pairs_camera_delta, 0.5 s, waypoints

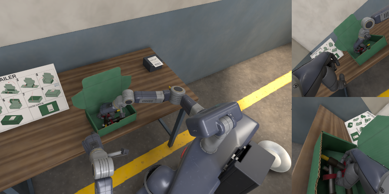R -250 136 1261, -20 64 74, -98 -8 -19, 14, tips 15 25 107, 19 64 109, 6 45 63, -10 43 56, -22 41 51. L -231 224 943, -24 37 90, 38 89 -26, 17, tips 17 -25 106, 17 -69 107, 6 -44 74, -10 -40 66, -21 -39 59. Base. Camera 1085, 9 -65 -75

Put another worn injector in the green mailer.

R: position x=+1 y=+0 z=+0 grip=+8 thumb thumb_x=+1 thumb_y=-2 thumb_z=-1 index index_x=-3 index_y=+12 index_z=-2 middle middle_x=+0 middle_y=-1 middle_z=+11 ring ring_x=+0 ring_y=-2 ring_z=+6 little little_x=+1 little_y=-2 little_z=+8 | L: position x=+0 y=+0 z=+0 rotation rx=+0.0 ry=-0.1 rz=+0.1 grip=+1 thumb thumb_x=+0 thumb_y=+0 thumb_z=+0 index index_x=+0 index_y=+0 index_z=+0 middle middle_x=+0 middle_y=+0 middle_z=+0 ring ring_x=+0 ring_y=+0 ring_z=+0 little little_x=+0 little_y=+0 little_z=+0 | base forward=+0 left=+0 turn_left=+0.0
